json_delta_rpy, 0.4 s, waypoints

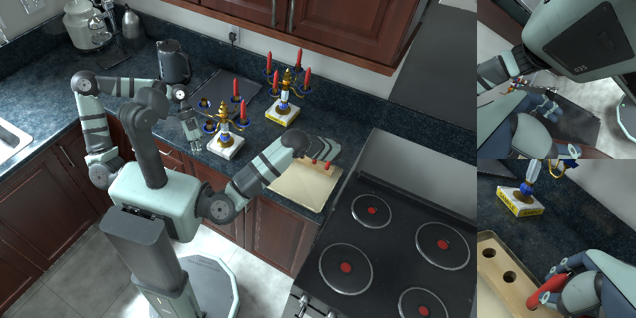R 552 -453 94, 1 26 -97, 100 -8 -1, 13, tips 13 26 105, 20 51 105, 5 53 106, -8 34 52. L 280 -13 273, 0 -1 -100, 68 73 0, 44, tips 13 -11 105, 20 -68 105, 5 -67 105, -8 -34 55. Base. Camera -417 -447 1212, 58 21 -78, 33 -94 -1

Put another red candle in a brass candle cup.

{"right": {"position": {"x": 0.8, "y": 34.2, "z": 53.6}, "rotation": {"roll": 0.1, "pitch": -0.1, "yaw": 3.9}, "grip": 0.00, "thumb": {"thumb_x": 0.8, "thumb_y": 15.1, "thumb_z": -4.8}, "index": {"index_x": -1.2, "index_y": -6.8, "index_z": -2.1}, "middle": {"middle_x": -0.5, "middle_y": -7.9, "middle_z": -3.0}, "ring": {"ring_x": 0.0, "ring_y": 0.0, "ring_z": -2.2}}, "left": {"position": {"x": -0.1, "y": 0.2, "z": 0.0}, "thumb": {"thumb_x": -0.2, "thumb_y": 0.2, "thumb_z": 0.0}, "index": {"index_x": -0.2, "index_y": -0.1, "index_z": -0.2}, "middle": {"middle_x": -0.2, "middle_y": -0.9, "middle_z": 0.0}, "ring": {"ring_x": 0.0, "ring_y": -0.1, "ring_z": -0.5}}, "base": {"forward": 0.0, "left": 0.1, "turn_left": 0.0}}
